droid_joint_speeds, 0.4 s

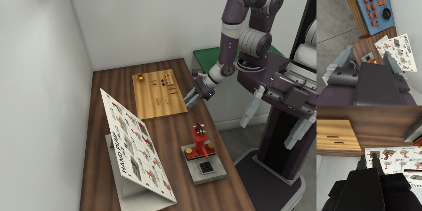R joints 3 -9 62 126 -148 42 -15, 349 -281 128, 57 -38 -73, 39 91 -17, 21. L joints -6 8 -1 101 0 41 36, 517 141 403, 51 -5 -86, 42 -86 30, 94. Torso joints 695. Base. Camera 909 292 815, -43 -62 -66, -77 63 -8

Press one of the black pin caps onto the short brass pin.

[1.05, 0.40, -0.40, -0.50, -0.62, -1.13, -0.47, 0.73, 0.00, 0.00, -0.01, -0.01, 0.00, 0.02, 0.00, 0.00, -0.006, 0.000, 0.000, 0.000]
